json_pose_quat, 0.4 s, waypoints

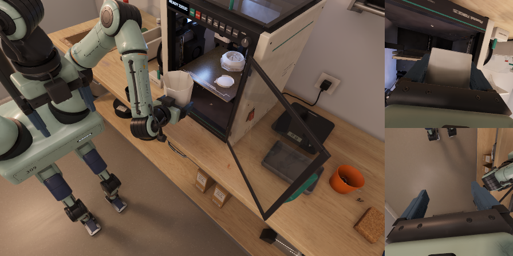R 296 26 1177, 0 0 -100, 0 100 0, 94. L 286 385 975, -26 90 -34, -96 -28 0, 81. Camera 700 -49 1558, -39 50 -77, 73 68 7
{"right": {"position": [0.296, 0.026, 1.177], "rotation": [0.000, 0.001, 1.000, 0.000], "gripper": 0.094}, "left": {"position": [0.286, 0.385, 0.975], "rotation": [0.343, -0.657, 0.491, 0.458], "gripper": 0.081}}

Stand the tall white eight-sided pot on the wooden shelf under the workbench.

{"left": {"position": [0.333, 0.281, 0.834], "rotation": [0.303, -0.696, 0.434, 0.485], "gripper": 0.076}}
